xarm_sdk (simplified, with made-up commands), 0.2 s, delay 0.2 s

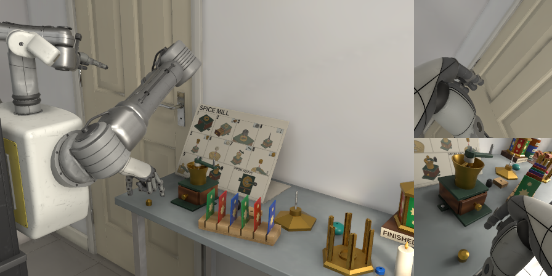R 405 -25 58, 28 15 -95, 48 -88 1, 61, tips 10 -2 134, 16 103 135, 7 47 80, -11 43 71. L 575 421 405, 94 -4 -33, -5 -100 -2, 104, tips 9 10 133, 25 -112 135, 7 -113 135, -11 -113 131. Base. Camera -516 -1054 690, 73 61 -31, 64 -77 0
right.set_servo_cartesian([404.7, -24.7, 58.0, 179.7, -18.7, 28.9])
right.set_gripper_position(497)
right.move_thumb(10.0, -1.7, 133.8)
right.move_index(15.9, 103.2, 135.4)
right.move_middle(7.1, 47.0, 80.0)
right.move_ring(-10.7, 43.4, 71.0)
left.set_servo_cartesian([575.5, 420.5, 405.4, -177.2, -70.9, -5.5])
left.set_gripper_position(850)
left.move_thumb(8.8, 9.9, 133.1)
left.move_index(24.9, -112.5, 134.8)
left.move_middle(6.5, -112.5, 135.3)
left.move_ring(-11.3, -113.2, 131.3)
base.move(0.0, 0.0, 0.0)

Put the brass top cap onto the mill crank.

right.set_servo_cartesian([412.1, -20.4, 42.2, 179.6, -18.7, 28.9])
right.set_gripper_position(406)
right.move_thumb(11.1, 7.1, 133.8)
right.move_index(15.9, 94.2, 135.4)
right.move_middle(7.1, 46.9, 79.7)
right.move_ring(-10.7, 43.6, 71.1)
left.set_servo_cartesian([575.9, 420.9, 405.1, -177.1, -71.0, -5.6])
base.move(0.0, -0.1, 0.0)
